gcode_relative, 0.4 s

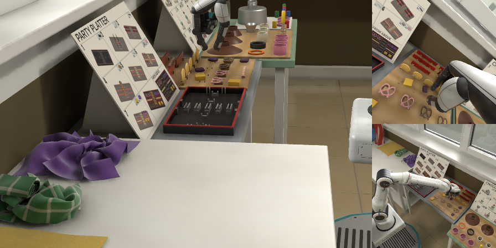R 629 -222 827, -1 0 -100, 100 7 -1, 5, tips 22 47 176, 22 85 178, 9 62 106, -14 57 94, -31 55 84. Base. Camera 168 1582 1266, 27 -89 -35, -96 -28 -4

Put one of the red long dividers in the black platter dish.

G91 G1 X80.8 Y43.4 Z-5.6 A0.0 B0.3 C0.5 S4.9
